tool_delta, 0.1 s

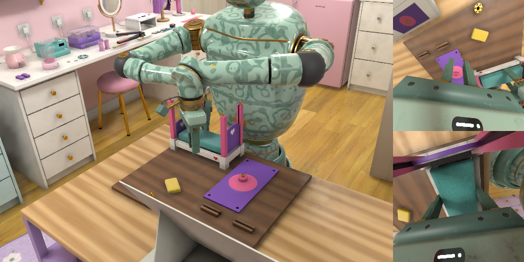R -24 665 1153, 0 100 -1, 61 1 79, 77. L -33 541 875, 0 100 -1, -27 1 96, 22. Base. Camera 1501, -2 49 87, 100 5 0

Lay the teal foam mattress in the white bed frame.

R501500505500500500490 L500500500
